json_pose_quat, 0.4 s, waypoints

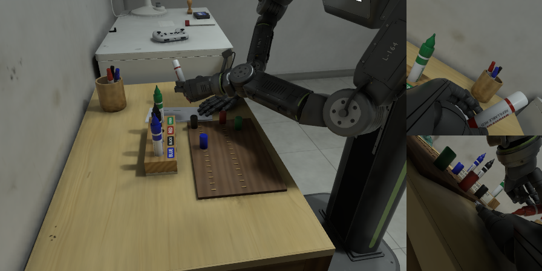R 370 -151 706, 35 21 -91, 79 45 41, 25, tips 46 87 63, 23 121 81, 4 129 86, -15 122 82, -34 103 72. L 484 -164 842, 35 -89 -29, -92 -38 7, 15, tips 13 -26 104, 20 -53 105, 6 -53 105, -9 -35 47, -18 -35 43. Base. Camera 555 682 1195, -13 -83 -54, -99 16 -1
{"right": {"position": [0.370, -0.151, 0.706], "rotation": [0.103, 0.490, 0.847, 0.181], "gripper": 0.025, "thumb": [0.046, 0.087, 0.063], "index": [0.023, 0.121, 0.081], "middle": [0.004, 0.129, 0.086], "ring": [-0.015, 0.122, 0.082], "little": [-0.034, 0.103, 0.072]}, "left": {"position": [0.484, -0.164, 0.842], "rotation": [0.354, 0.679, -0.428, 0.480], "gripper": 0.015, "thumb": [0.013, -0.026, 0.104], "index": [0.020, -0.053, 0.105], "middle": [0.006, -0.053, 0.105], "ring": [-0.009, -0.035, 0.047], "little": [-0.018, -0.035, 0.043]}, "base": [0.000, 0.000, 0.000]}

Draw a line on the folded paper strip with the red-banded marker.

{"right": {"rotation": [0.101, 0.490, 0.847, 0.179], "gripper": 0.024, "index": [0.023, 0.120, 0.081], "middle": [0.004, 0.127, 0.088], "ring": [-0.015, 0.121, 0.082]}, "left": {"position": [0.495, -0.170, 0.821], "rotation": [0.437, 0.725, -0.296, 0.443], "gripper": 0.000, "thumb": [0.015, -0.043, 0.098], "index": [0.019, -0.044, 0.102], "middle": [0.005, -0.044, 0.101], "ring": [-0.008, -0.035, 0.047]}}
